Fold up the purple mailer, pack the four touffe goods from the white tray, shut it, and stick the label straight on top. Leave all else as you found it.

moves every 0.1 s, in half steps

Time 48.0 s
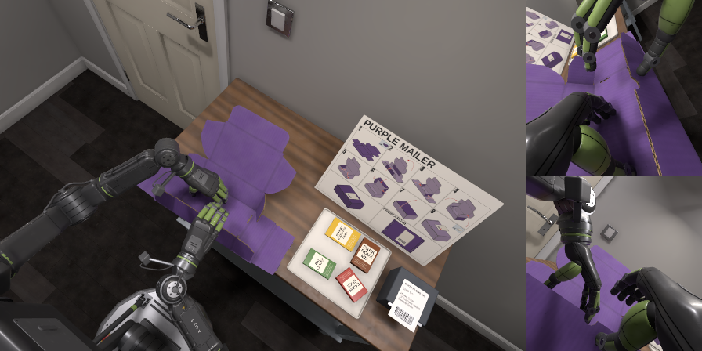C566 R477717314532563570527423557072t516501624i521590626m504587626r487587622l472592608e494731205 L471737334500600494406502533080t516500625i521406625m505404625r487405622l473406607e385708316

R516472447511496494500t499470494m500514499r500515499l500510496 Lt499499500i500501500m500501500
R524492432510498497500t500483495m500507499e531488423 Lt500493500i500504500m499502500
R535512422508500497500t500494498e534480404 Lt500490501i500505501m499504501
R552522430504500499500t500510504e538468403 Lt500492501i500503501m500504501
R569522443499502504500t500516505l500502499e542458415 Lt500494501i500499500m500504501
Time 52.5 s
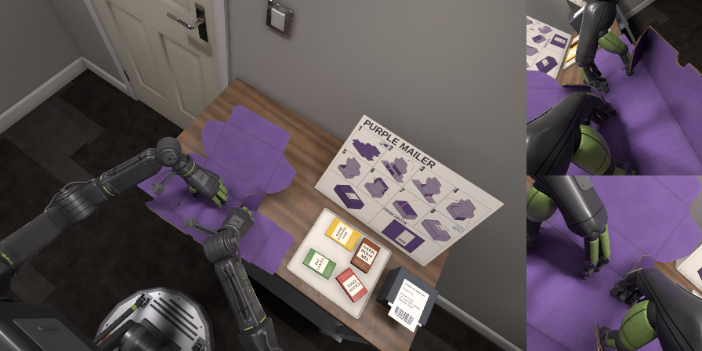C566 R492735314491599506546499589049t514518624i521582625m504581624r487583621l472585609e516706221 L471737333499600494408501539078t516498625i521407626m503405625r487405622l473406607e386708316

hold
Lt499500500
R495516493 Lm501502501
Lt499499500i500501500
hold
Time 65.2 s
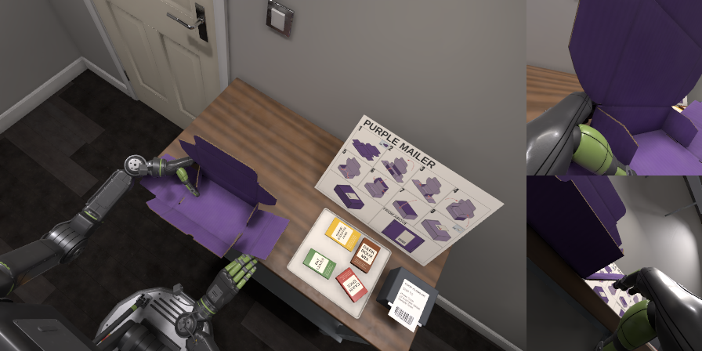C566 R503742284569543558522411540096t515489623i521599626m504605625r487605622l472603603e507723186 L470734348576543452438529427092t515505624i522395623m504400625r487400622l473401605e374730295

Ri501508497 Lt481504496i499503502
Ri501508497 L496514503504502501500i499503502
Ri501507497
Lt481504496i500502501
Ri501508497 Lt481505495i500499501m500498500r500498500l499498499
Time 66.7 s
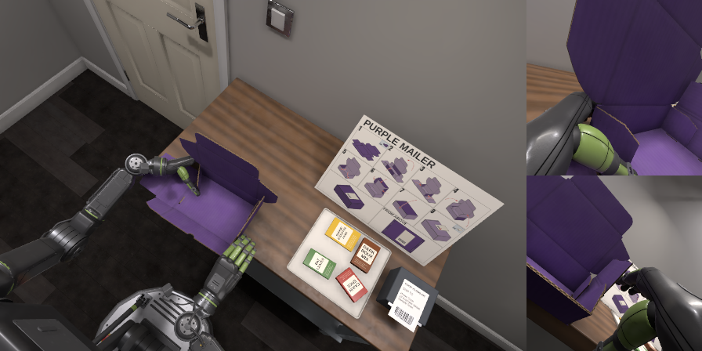C566 R497723290547568557533427560096t515489623i521609623m504604625r487605622l472603603e517713187 L470734349576543451437528428094t516505624i521396625m504396625r487395621l472397603e374730296

R485478520470522531500i502502499e482520582 Lt492500499i501496499
R483484519474528530500i501500500e467526594 L498508502t490500499
R476490516487538520500i501500500e446536599 Lt495501499
R476494516496544511500i500501499e425544592 Lt492500498i500501500
R489492524494536513500i500500499e424536574 Lt496501499
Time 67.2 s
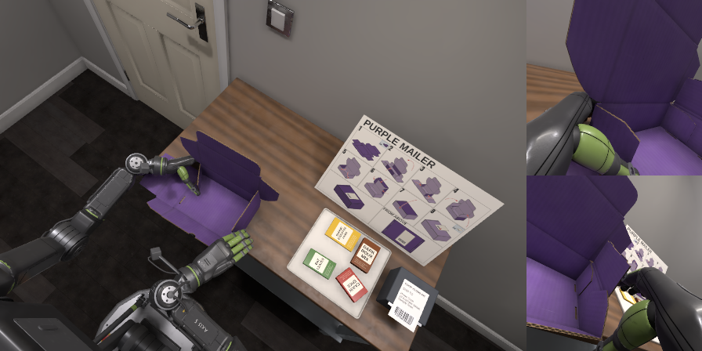C566 R492720294543584532565446554096t515489623i521605625m504604625r487605622l472603603e506722212 L470734349576544451437529428094t518504624i522395624m504396625r487395621l472397603e374730296

R504490530488524516500e440522557 Lt493501499
R515490532486510516500e460510542 Lt499503499i499501501
R519490534488502514500 Lt494504499
R521490531489498510500 Lt498505499
R520490529491494507500i501506498 Lt493504499
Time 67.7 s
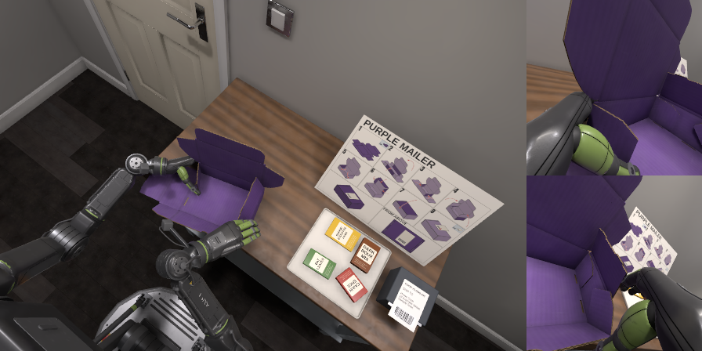C566 R497718303533592519574462555096t515489623i521602625m504604625r487605622l472603603e497723223 L470735349576543452437529428092t520503624i521396625m504396625r487395621l472397603e374730295

R516494524495494505500i501506497 Lt495504499
R510496515496498503500i501506497 Lt492503499
R505496505498500502500
hold
Ri501505498
Li501501500
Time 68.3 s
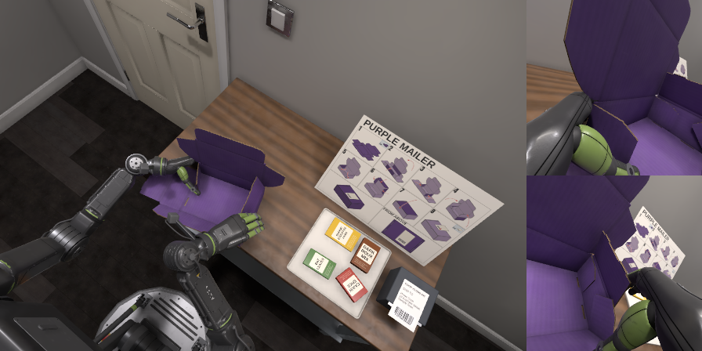C566 R498718306530594518574465557096t515489623i521605624m504604625r487605622l472603603e497722226 L470735349576543451437529428092t519503624i521396625m504396625r487395621l472397603e374730295

Ri501505497
hold
Li500501500
R499498496 Li500502501
Li500503501
Li500504501
Li500504501
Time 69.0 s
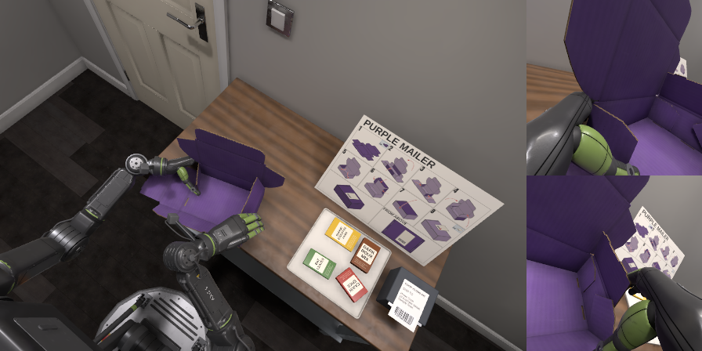C566 R498718306530594518574465557096t515489623i521606624m504604625r487605622l472603603e497722226 L470735349576543451437529428090t519503624i521401626m504396625r487395621l472397603e374730295

Li499503501
Li499503501
hold
Ri500504498 Lt492502499i500502500
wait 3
Li500501501
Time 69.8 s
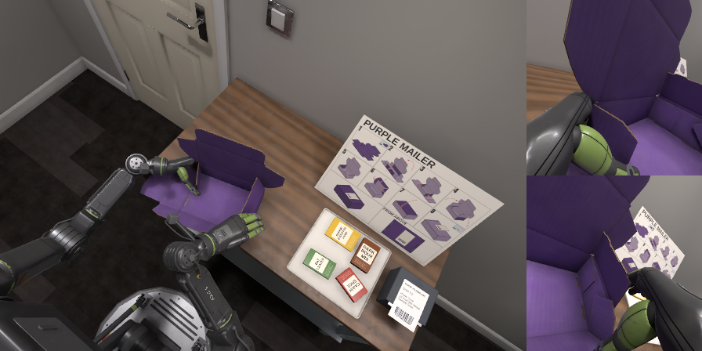C566 R498718306530594518574465557096t515489623i521606624m504604625r487605622l472603603e497722226 L470735349576543451437529428088t519503624i520404626m504396625r487395621l472397603e374730295

Ri500505498 Li500502501
Li501501500
Lt491501499i501500499
Ri501502498 Li501497499
Ri501501499 Li500498500
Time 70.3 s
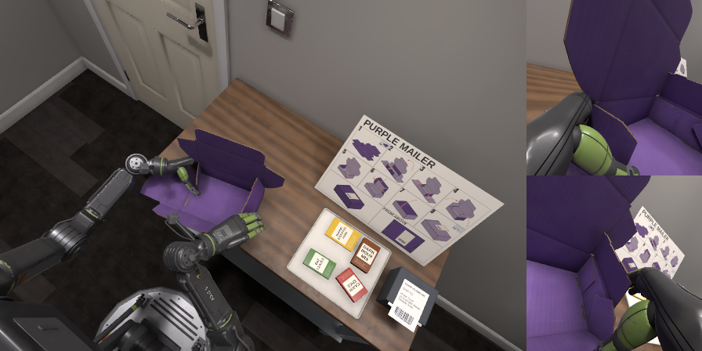C566 R498718306530594518574465557096t515489623i521608623m504604625r487605622l472603603e497722226 L470735349576543451437529428089t519503624i521403626m504396625r487395621l472397603e374730295

Ri501500499 Li500501501
Li500501500
Ri500502499
Ri500503498 Li500499499
Li500499500
Li499501501
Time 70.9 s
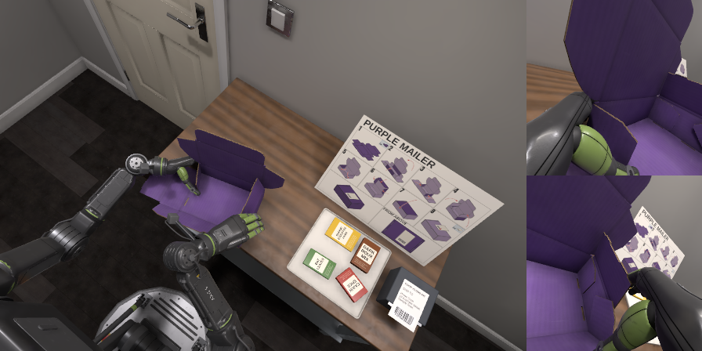C566 R498717306530594518574465557096t515489623i521605624m504604625r487605622l472603603e497722226 L470735349576543451437529428089t519503624i521403626m504396625r487395621l472397603e374730295

Li499503501
Li500501500
Ri501505498 Lt491501500
Li500498499
hold
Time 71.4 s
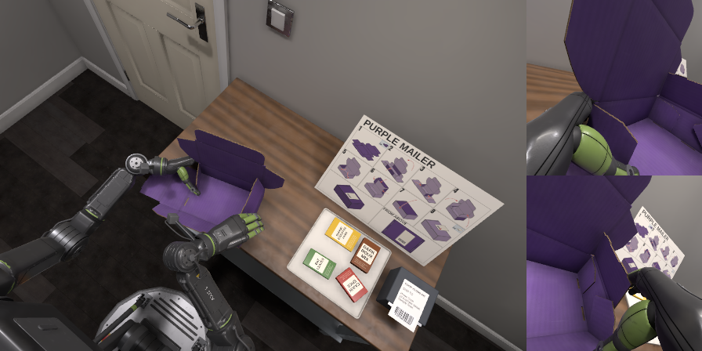C566 R498717306530594518574465557096t515489623i521606624m504604625r487605622l472603603e497722226 L470735349576543451437529428088t519503624i521403626m504396625r487395621l472397603e374730296

hold
Ri500503498 Lt491502498i500502501
R502500498500496498500
R503502495503486495500
R505504491507476493500 Lt491501500i501500500
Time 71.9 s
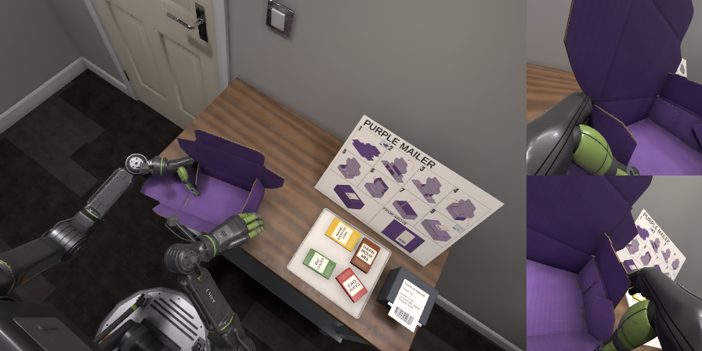C566 R499718306531593521571463560096t515489623i521606624m504604625r487605622l472603603e499722223 L470735349576543451437529428088t519504624i520404627m504396625r487395621l472397603e374730295

R508506489513464490500
R511506490516460487500t500504501i500501500m500496500r500496500l500497502 Li501499499
R511506492516470487500i500499500 Lt491501499i500499499
R510506499513482492500t499505501m500495500r500495500l500497502 Lt491502498
R505502505t499498499i500499500m500495500r500495500l500497501 Li500502501
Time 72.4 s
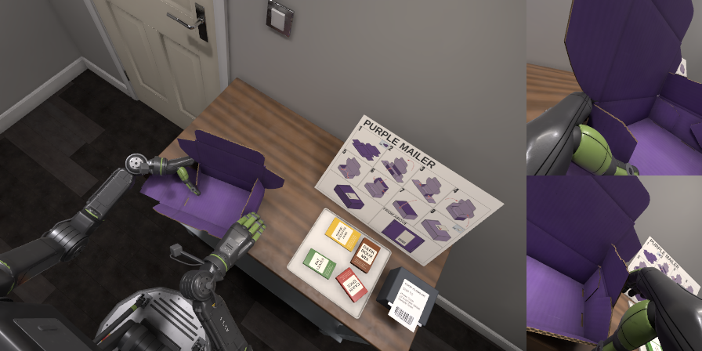C566 R501719305531586540548449571096t515492624i521605624m504600625r487601622l472600604e507722205 L470735349576543451437529428088t518503624i521403626m504396625r487395621l472397603e374730296

R503496508502500500500t500511502i500492502m500498500l500496502
R501494508502504500500t500528503i500483504m500494501r500496500l500497502 Li500504501
R501494506502506498500t502544500i500475503m500491500r500497500 Li500501500
R501494506502506498500t502539498i500479502m500490500 Li500499500
R501494506502506498500t501528494i500485499m500492499r500497500l500498501
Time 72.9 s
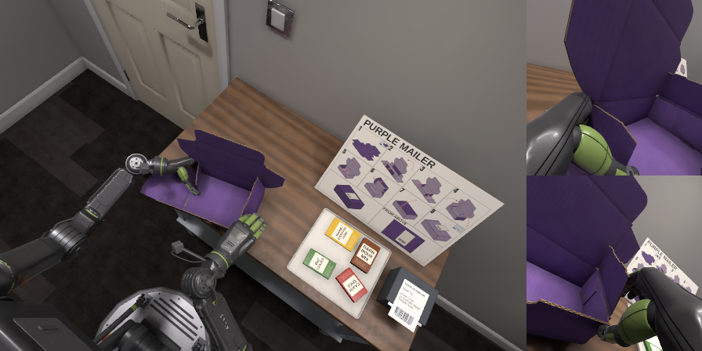C566 R502718307533585541550447569047t516525626i520584628m504590626r487595622l472596607e506723207 L470735349576543451437529428088t518503624i521405627m504396625r487395621l472397603e374730295

R499494506503508495500t502525489i500477494m500480497r500487500l500489503 Li500499500
R499496508505508495500t501515492i500481495m500483498r500484500l500484502
R499498508507508493500t501501498i501491497m500490499l500488501
R497498508509508493500t500485503i501503500m500502501r500495500l500497500 Li500499499
R495498507509506495500t499476505i501509501m500507502l500501500e495502507 Lt491503499
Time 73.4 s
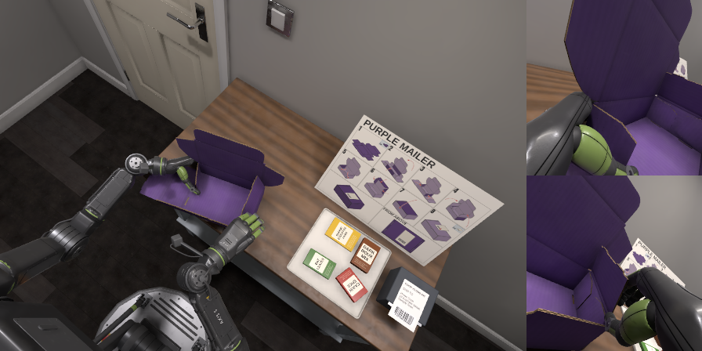C566 R503718309541581542553441561021t516536621i520570624m504573624r487579622l472581609e503724210 L470735349576543451438529427087t518502624i521404627m504396625r487395621l472397603e374730295

R495498505507504495500t499477503i501510501r500501500
Rt500477503i501508501 Li500502501
Rt500480501i501505500 Li499503501
Rt500496500 Li499504502
Rt500502500i501501500 Lt491503499i500502500
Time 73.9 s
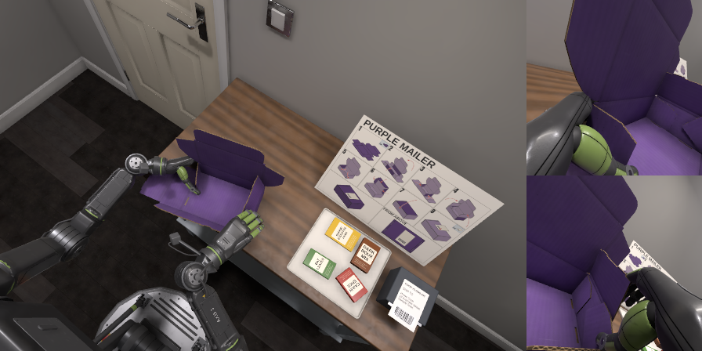C566 R503718310543579544553438558056t515510624i521582625m504579625r487580622l473582609e503724211 L470735349576543451437529427087t518502624i520405627m504396625r487395621l472397603e374730295

Rt500505500m500499500r500495500l500495500 Li501500500
Rt500510500i500495500m500498500 Li501498499
Rt501514498i499492499m500496499 Li500498500
Rt500499500i500497500m500501500r500503500l500504500
Rt500495500i500499500
